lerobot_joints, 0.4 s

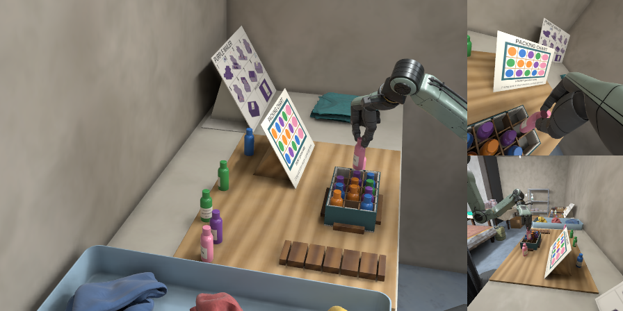R joints 26 2 122 -38 -103 51, 411 -295 188, 0 -6 -100, -6 -100 6, 6, tips 20 37 149, 22 71 150, 8 54 76, -13 51 68. Torso joints 718. Base. Camera 1314 937 908, -35 -82 -46, -92 39 0
{"j1.pos": 26.3, "j2.pos": 2.4, "j3.pos": 122.2, "j4.pos": -37.8, "j5.pos": -103.2, "j6.pos": 51.1, "grip.pos": 5, "thumb_x.pos": 19.7, "thumb_y.pos": 37.4, "thumb_z.pos": 148.7, "index_x.pos": 21.7, "index_y.pos": 70.9, "index_z.pos": 150.3, "middle_x.pos": 8.4, "middle_y.pos": 53.6, "middle_z.pos": 76.4, "ring_x.pos": -13.4, "ring_y.pos": 50.6, "ring_z.pos": 67.5, "t1.pos": 718.2, "forward.pos": 0.0, "left.pos": 0.0, "turn_left.pos": 0.0}

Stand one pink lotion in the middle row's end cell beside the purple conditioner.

{"j1.pos": 26.4, "j2.pos": 1.6, "j3.pos": 117.6, "j4.pos": -37.5, "j5.pos": -100.9, "j6.pos": 56.7, "grip.pos": 0, "thumb_x.pos": 21.9, "thumb_y.pos": 50.5, "thumb_z.pos": 145.4, "index_x.pos": 23.6, "index_y.pos": 58.4, "index_z.pos": 146.2, "middle_x.pos": 8.4, "middle_y.pos": 53.6, "middle_z.pos": 76.3, "ring_x.pos": -13.4, "ring_y.pos": 50.7, "ring_z.pos": 67.4, "t1.pos": 718.2, "forward.pos": 0.0, "left.pos": 0.0, "turn_left.pos": 0.0}
